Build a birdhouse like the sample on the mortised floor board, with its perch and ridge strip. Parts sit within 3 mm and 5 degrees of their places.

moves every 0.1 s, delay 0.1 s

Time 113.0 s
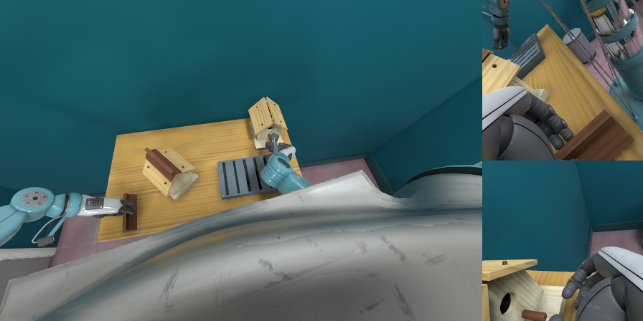C564 R533642340467556576593535515013t517527606i518567608m506544574e575606248 L398653276500600500404500473022t515472624i521435626m504434625e374566215

Lt500496500i500506500m500505500
Lt500496500i500504500m500505500
Li500505500m500505500
Lt500496500i500506500m500505500
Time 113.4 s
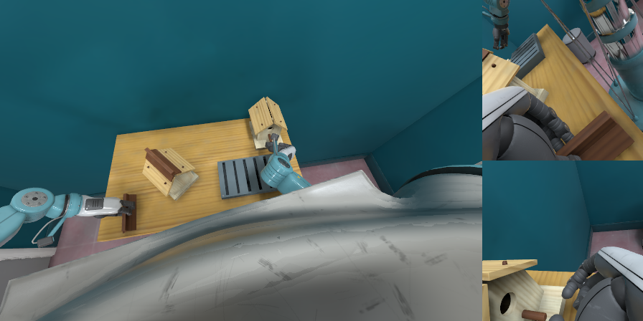C564 R533642340467556576593535515013t517527606i518567608m506544574e575606248 L398653276500600500404500473011t515467624i521442626m504441625e374566215

Lt500501500i500501500m500505500
Lt500495498i500503498m500501499
L500498500t501488496i499506497m500502498
L500494500t502482494i499509496m500503497
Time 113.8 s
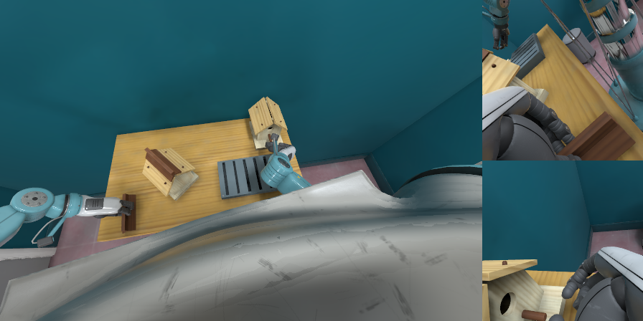C564 R533642340467556576593535515013t517527606i518567608m506544574e575606248 L398653276500600500404500473009t515467624i521444625m504443626e374566215

L500484500t502484495m500504498
L500473501i500510496
L500461501m500505498
L500451500t501486495
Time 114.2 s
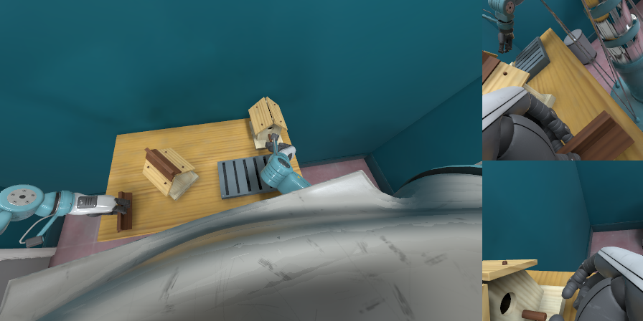C564 R533642340467556576593535515013t517527606i518567608m506544574e575606248 L398645276500600500404500473007t515465624i521444625m504443625e372562213

L500445499500500500500
L500442500
L500443500
L501445500
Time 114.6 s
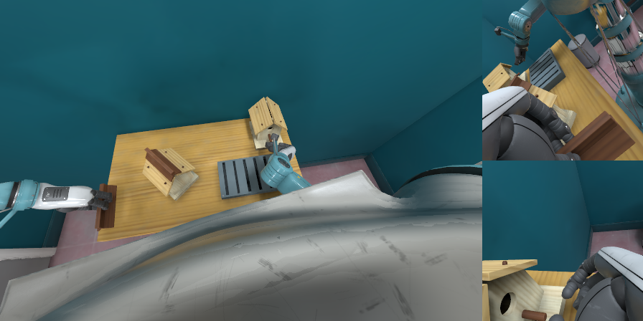C564 R533642340467556576593535515013t517527606i518567608m506544574e575606248 L398619276499600500404499473007t515465624i522444625m504443625e368545208

L501453500
L500465500
L499479500
L499491500
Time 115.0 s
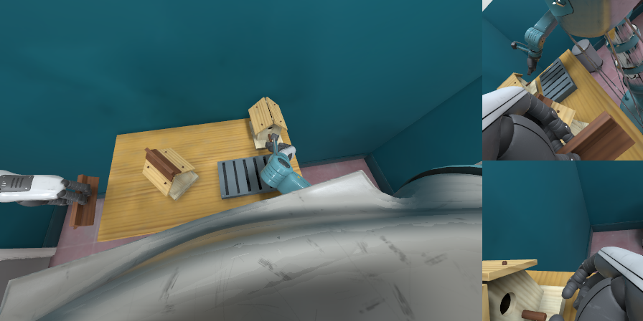C564 R533642340467556576593535515013t517527606i518567608m506544574e575606248 L398603276499600500404499473007t515465624i522444625m504443625e368537205

L500498500
hold
hold
B500499496
B500497485
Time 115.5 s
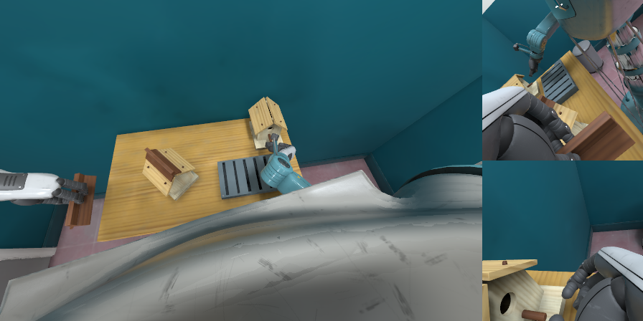C564 R533642340467556576593535515013t517527606i518567608m506544574e575606248 L398603276500600500404500473007t515465624i522444625m504443625e368537205

B501493469
B501490453
B501487442
B501485435
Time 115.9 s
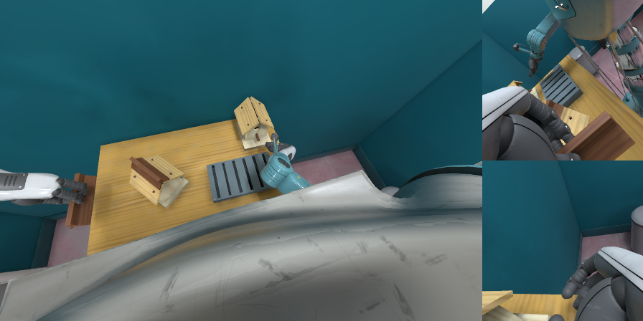C564 R533642340467556576593535515013t517527606i518567608m506544574e574606249 L398603276500600500404500473007t515465624i522444625m504443625e368537202

B501485433
B501486435
B501487441
B501489452
